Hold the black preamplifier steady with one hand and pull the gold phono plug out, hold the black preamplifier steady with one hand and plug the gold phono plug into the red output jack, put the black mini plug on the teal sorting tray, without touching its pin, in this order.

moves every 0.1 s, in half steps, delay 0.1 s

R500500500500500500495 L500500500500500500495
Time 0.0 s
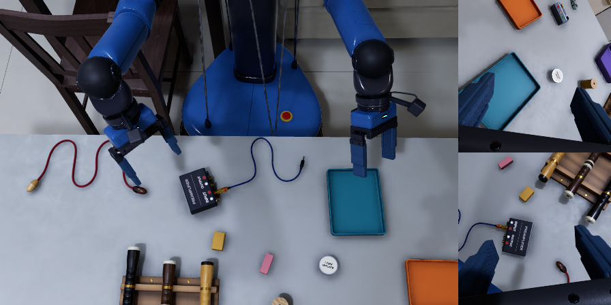C567 R448725338529587460425495434094e436705435 L563739340509571430427457446094e547714459

R500502500 L494502500501494508500
R500508500500500500490 L484504501501484520490
R502514500500498500500 L472508502502474532500
R502518500500498500496 L462512502503464542495
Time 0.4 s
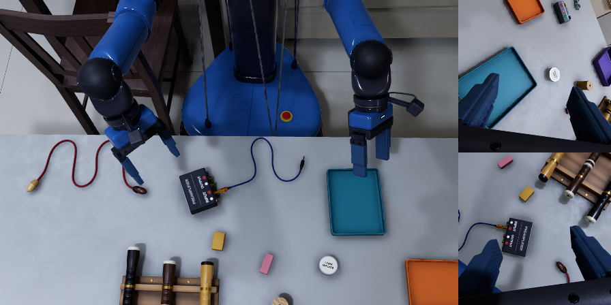C567 R448727337529587460425495434084e436706435 L560740341507573432441448438084e547714458

R502522500500498500500 L456514503505458548500
R502522500500498498495 L456514503507456550495
R502520500502498498500 L456514503507454548500
R502522500502498500495 L456514503507454548495
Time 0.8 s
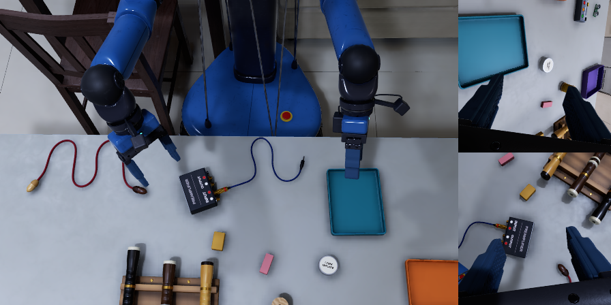C567 R449732337530587461426496433075e436706436 L550744341502578437486438423074e546714456

R502522498500498500500 L456514503509454548500
R502520500500498500495 L456514503509452546495
R502520500500498500500 L456514503511452543500
R504522500500498498495 L456514503513452543495
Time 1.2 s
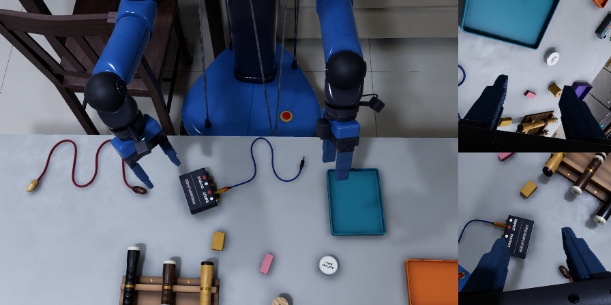C567 R449736337531587462427496432065e436706436 L542746342497581441529444422064e546714455

R504522500500498498500 L456514501513452543500
R502522500500498500496 L456514503513450543495
R502522500500498500500 L456514503513450541500
R504522502500498500495 L456514503515450541495
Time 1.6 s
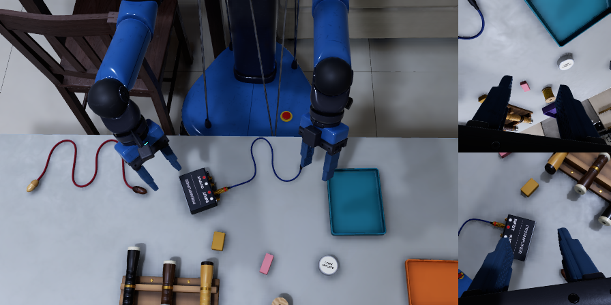C567 R450741337532587463428497430056e436707437 L532750342491584447571468437054e545714452

R504520502500498500500 L456514503517450539500
R504522500502498500495 L458514503519448539495
R504522500500498498500 L456514503519448539500
R504520500500498498495 L456514503518448537495
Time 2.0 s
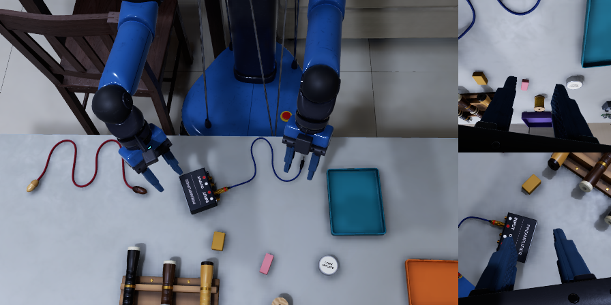C567 R451746337533587464429497429046e437707437 L522753343485587454595499468044e544713448

R504520502500498500500 L458514503520448535500
R504520500500496500495 L458514503520446535495
R504522502 L456514503522446533500
R504520500500498500496 L456514503522446531494
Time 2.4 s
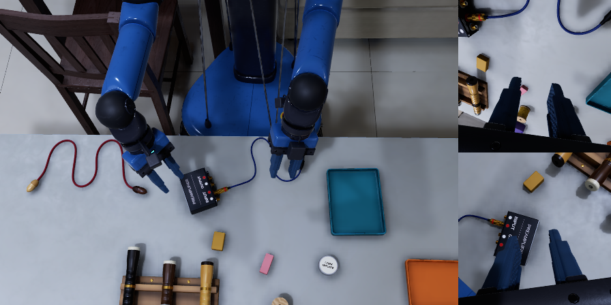C567 R451751337534587464431498428036e437707437 L513756343479589460596527510034e543713445

R506522502 L458514503524446531500
R506520502500498498500 L458514501524446531500
R506520502502498498500 L458514501524446529500
R506520502 L456516503526446528500
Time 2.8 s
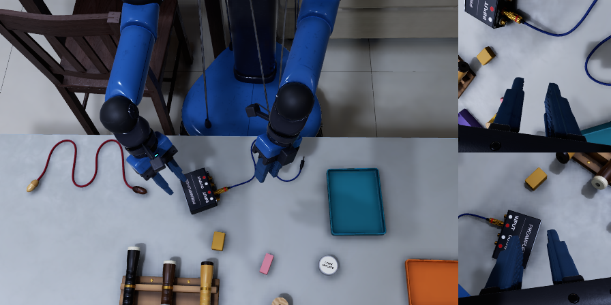C567 R453756337536587465432498427032e437707437 L503760343474591466575541552028e540712441

R506520502500498500500 L456514503528446526500
R506520502500496500497 L458516503528446526500
R508520501 L458516501528446524500
R510520501500498498500 L460516501529446522500
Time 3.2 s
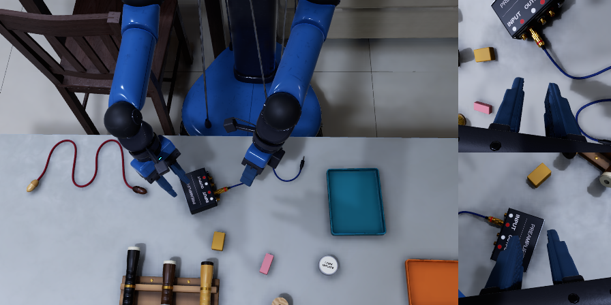C567 R454761337536587467433499425032e437706437 L493764344468591475533536587028e537710435

R510520503 L458516501529444522500
R510518503500498500500 L460518501531444520500
R510518503500498500500 L462516500531448518500
R508516503 L466516500527454516500
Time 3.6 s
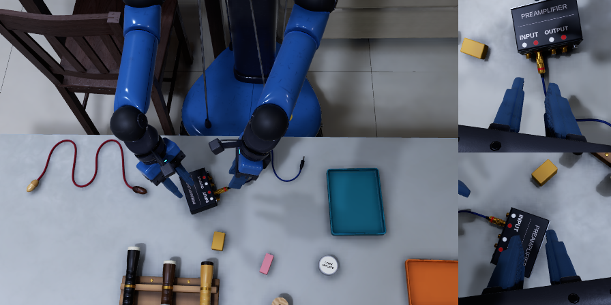C567 R457765338537587467435500424029e438706437 L484768344463591482489515598028e534708429

R508512503500498500500 L474516500523462513500
R508506503 L482512497519470509500
R504504502 L490506499510482505500
R502502502 L496502498
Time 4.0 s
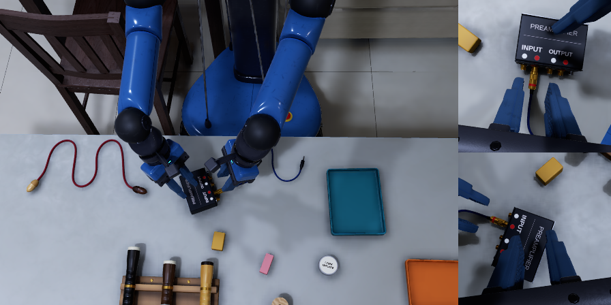C567 R458767338538587467435500424029e438707437 L479771344461591486467501595028e532706426

hold
hold
R502502502 L500502502
R510518505 L500514500
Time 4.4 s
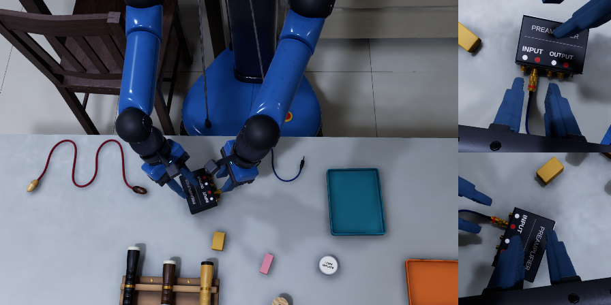C567 R458767338538587467435499424029e438707437 L479771343460591486466500594028e532706425

R519532509 L498530498
R516536507500502500500 L496546498
R510536503 L496554498500502500500
R504534500 L498544498
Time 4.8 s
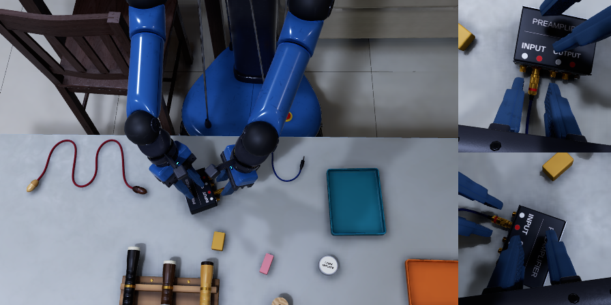C567 R461774340537587467435500424029e439707437 L479779343461591486467500594028e531705424

R500528500 L500530500
R498522502 L502516500
hold
R500524502
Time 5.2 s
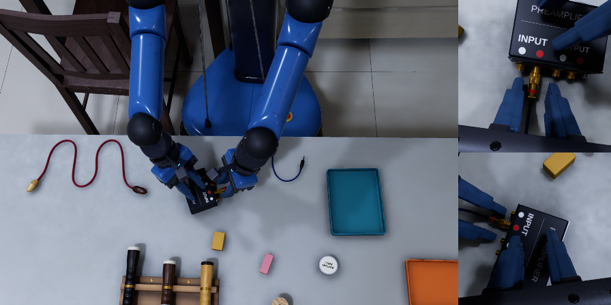C567 R462776340538586466435499424030e439706436 L479784344460591486467501594028e530703421

L498502496502500500472
hold
hold
hold
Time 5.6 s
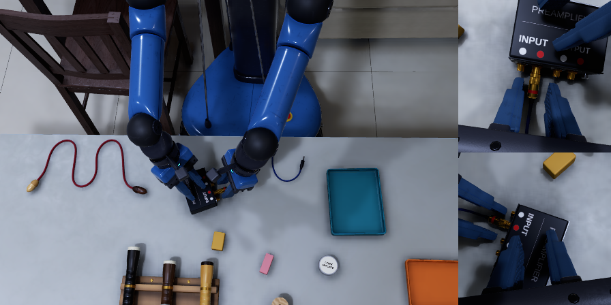C567 R462776340538586466435500424030e439706436 L478784344460591486467500594028e530703420

hold
hold
hold
hold
hold
